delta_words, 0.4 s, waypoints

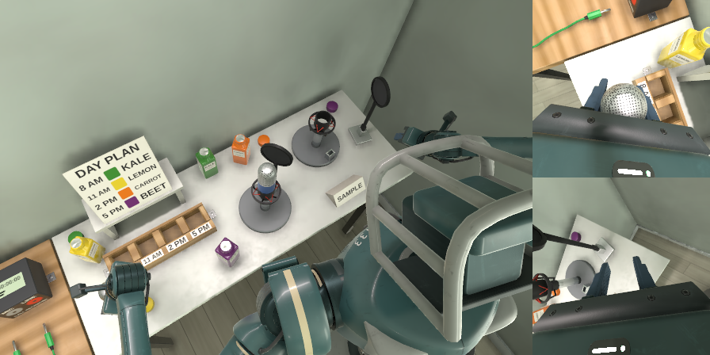R 437 892 558, -8 82 57, 92 28 -28, 41. L -360 921 119, -48 88 -2, 2 3 100, 47. Base. Camera 1040, 2 90 43, 100 -2 0

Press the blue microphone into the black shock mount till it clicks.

R right 0 L right 77 up 64 away 106 tipnear 3 cw 19 tipright 6 close 9
